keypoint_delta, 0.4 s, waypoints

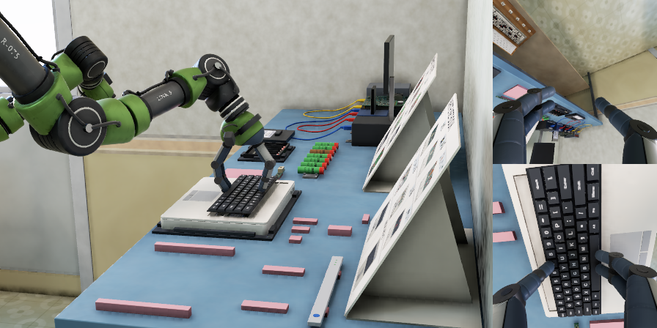R -18 440 1501, 0 100 0, -97 0 25, 61, tips 0 -40 146, 12 38 147, -12 38 147. L -317 366 1801, 39 83 41, -64 -8 77, 59, tips 0 39 146, 12 -37 147, -12 -37 147. Base. Camera 503, -1 26 97, 100 3 0

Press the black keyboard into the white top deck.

R500522500485501503513500495t500517497i500488498m500487498 L500500500496499503502500496t500501500i500500500m500500500 B500500500
